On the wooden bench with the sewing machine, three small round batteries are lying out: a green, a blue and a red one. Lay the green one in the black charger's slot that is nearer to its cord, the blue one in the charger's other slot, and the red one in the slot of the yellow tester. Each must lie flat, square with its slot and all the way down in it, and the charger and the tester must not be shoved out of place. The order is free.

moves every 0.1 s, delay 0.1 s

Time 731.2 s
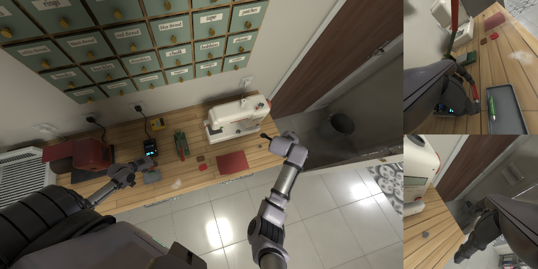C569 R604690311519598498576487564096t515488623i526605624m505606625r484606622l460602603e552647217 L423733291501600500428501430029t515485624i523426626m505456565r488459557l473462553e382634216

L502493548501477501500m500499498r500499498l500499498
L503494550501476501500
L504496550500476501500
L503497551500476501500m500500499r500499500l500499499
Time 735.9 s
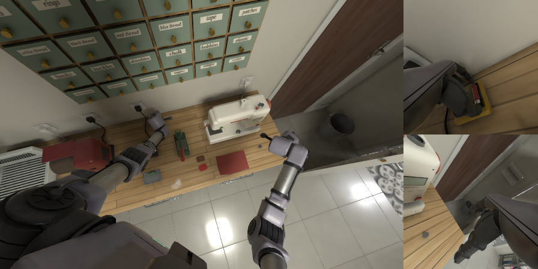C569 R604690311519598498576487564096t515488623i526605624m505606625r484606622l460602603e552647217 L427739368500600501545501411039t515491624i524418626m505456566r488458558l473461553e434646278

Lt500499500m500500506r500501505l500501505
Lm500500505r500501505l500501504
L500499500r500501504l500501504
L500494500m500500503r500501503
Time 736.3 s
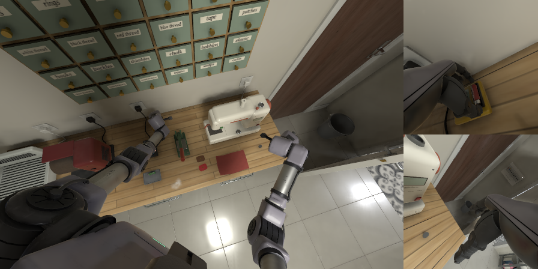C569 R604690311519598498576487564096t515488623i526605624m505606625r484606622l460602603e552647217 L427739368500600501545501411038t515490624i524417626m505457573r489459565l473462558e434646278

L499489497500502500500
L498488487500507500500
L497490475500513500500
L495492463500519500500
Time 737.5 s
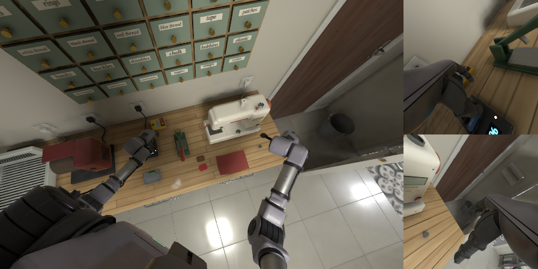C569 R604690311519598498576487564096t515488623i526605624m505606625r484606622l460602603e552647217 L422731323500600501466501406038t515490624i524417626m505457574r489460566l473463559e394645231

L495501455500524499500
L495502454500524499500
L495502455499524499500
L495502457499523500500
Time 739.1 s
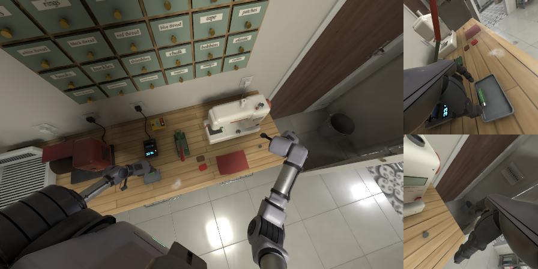C569 R604690311519598498576487564096t515488623i526605624m505606625r484606622l460602603e552647217 L418736279501600500408501460038t515490624i524417626m505457574r489460566l473463559e375628220

hold
hold
L500503500500501500500
L501506500
L501510499500501500500
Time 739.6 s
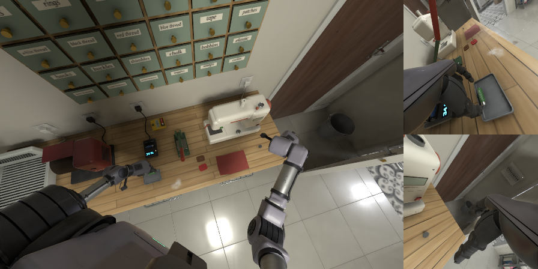C569 R604690311519598498576487564096t515488623i526605624m505606625r484606622l460602603e552647217 L418737279501600501408501461038t515490624i524417626m505457574r489460566l473463559e375629221

L501513499
L500515500500501500500
L501515500
L500511500
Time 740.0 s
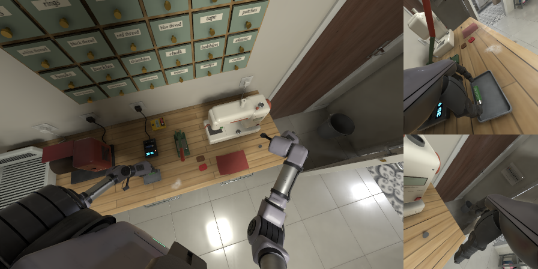C569 R604690311519598498576487564096t515488623i526605624m505606625r484606622l460602603e552647217 L418743279501600501408502462038t515490624i524417626m505457574r489460566l473463559e380633222

L500506500
L500503500
L500503500
hold
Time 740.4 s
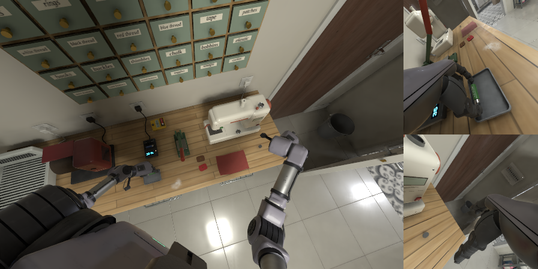C569 R604690311519598498576487564096t515488623i526605624m505606625r484606622l460602603e552647217 L418745278501600500408501462038t515490624i524417626m505457574r489460566l473463559e381635222

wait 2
Lt500498500i500502500
Lt500494500i499506500
Lt500491500i499509500
Lt500499500i500501499
Lt500495500i499506499m500500498r500500499l500500499
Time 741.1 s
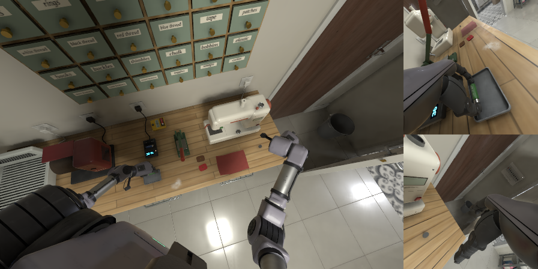C569 R604690311519598498576487564096t515488623i526605624m505606625r484606622l460602603e552647217 L418746279501600500408501462030t515485624i523423626m505457574r489460566l473463559e381635222

Lt500492499i499509498m500500497r500500497l500500497
L500496500i499509499m500500497
L500488500500499500500t501491499i499508499m500500497r500500497
L498483503500494500500m500500497r500500497l500500498
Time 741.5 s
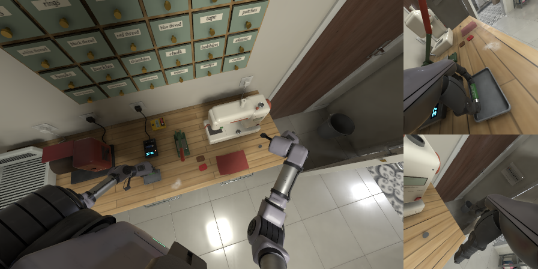C569 R604690311519598498576487564096t515488623i526605624m505606625r484606622l460602603e552647217 L418744279501600500408501462028t514484624i523425625m505457571r489460563l473462557e379633222

L497481508500486500500t502491499i499509499m500500497l500500498
L497482512500479500500m500500497r500500497l500500498
L497486514500475500500m500500497r500499497l500499498
L497490515500473500500
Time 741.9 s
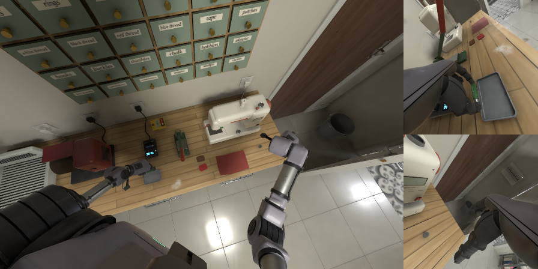C569 R604690311519598498576487564096t515488623i526605624m505606625r484606622l460602603e552647217 L417737282501600500419501442028t515483624i523425626m505457568r489460560l473462554e377630216

L497492514500474500500m500500497r500499497l500499498
L497494513501475501500
L497495512501476501500
L498496512501477500500m500499498r500499499l500499499
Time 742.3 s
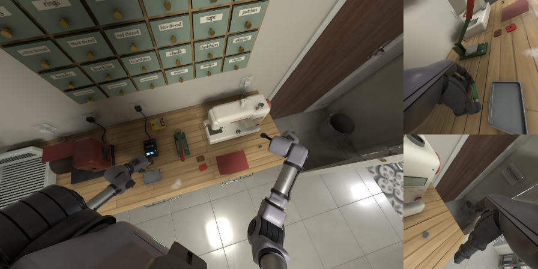C569 R604690311519598498576487564096t515488623i526605624m505606625r484606622l460602603e552647217 L416733288501600500446500416028t515483624i523425626m505457564r488459557l473461552e383632210

L498497513501477500500
L498497513501476500500
L498497515501472501500
L497496517500469501500
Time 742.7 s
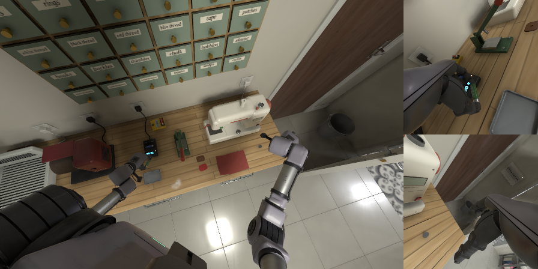C569 R604690311519598498576487564096t515488623i526605624m505606625r484606622l460602603e552647217 L414731294501600501478501402028t515483624i523425626m505456563r488458556l472460552e388636209

L497496519500466500500
L497496519501465500500
L497496519501464500500
L497497519500464500500
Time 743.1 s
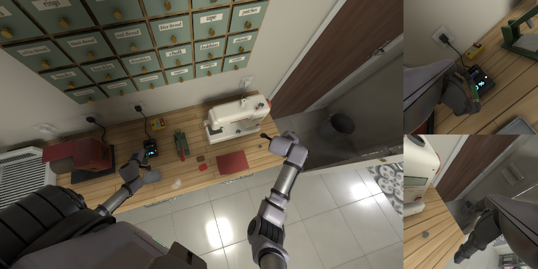C569 R604690311519598498576487564096t515488623i526605624m505606625r484606622l460602603e552647217 L413730301500600501527501404028t515483624i523425626m505456563r488458556l472460552e396642212

L497498521500463501500
L498498520499464501500
L497498519499464500500
L497499520499464500500
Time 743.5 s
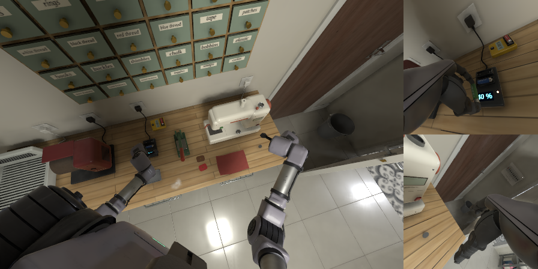C569 R604690311519598498576487564096t515488623i526605624m505606625r484606622l460602603e552647217 L412729310500600501573501431028t515483624i523425626m505456563r488458556l472460552e407650222

L498500520499464501500
L499500520499464501500
L498500520499464500500
L497500520499466500500
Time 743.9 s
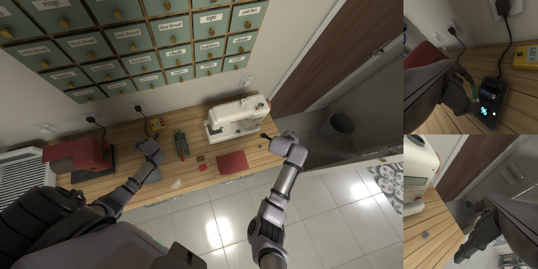C569 R604690311519598498576487564096t515488623i526605624m505606625r484606622l460602603e552647217 L410729318499600501598501478028t515483624i523425626m505456563r488458556l472460552e416654240

L498500518499469500500
L499501516499472500500
L499501514499477500500
L498502510499483500500
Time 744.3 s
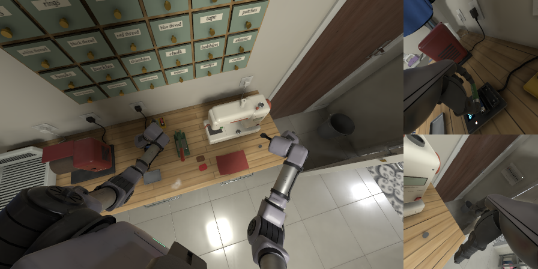C569 R604690311519598498576487564096t515488623i526605624m505606625r484606622l460602603e552647217 L410729326499600501598501522028t515483624i523425626m505456563r488458556l472460552e423653256

L499502506499488500500
L500502503499493500500
L500501502500497500500
L500501502500499500500
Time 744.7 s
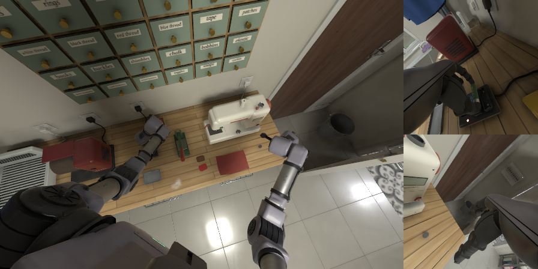C569 R604690311519598498576487564096t515488623i526605624m505606625r484606622l460602603e552647217 L409730328499600499593501537028t515483624i523425626m505456563r488458556l472460552e425652262

L500501500500499500500
L500500500
hold
hold
